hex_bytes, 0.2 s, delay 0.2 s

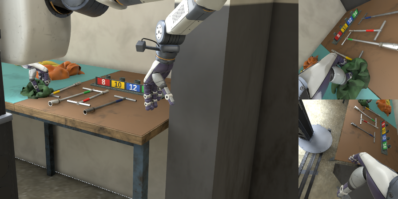R 43 337 1055, 25 92 -29, -56 39 73, 96, tips 15 -12 123, 21 106 124, 4 106 125, -13 107 122, -28 104 102. L -446 414 1452, 0 100 0, -84 0 -55, 3, tips 17 -42 123, 21 -60 126, 4 -60 125, -13 -54 122, -28 -55 109. Camera 439, 1 29 96, 100 -3 0

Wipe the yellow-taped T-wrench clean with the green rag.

8017FE80180080080100080080080080080080080080080080080080080080080078584D7F3800800801FFF800800800800800800800800800800800800800800800
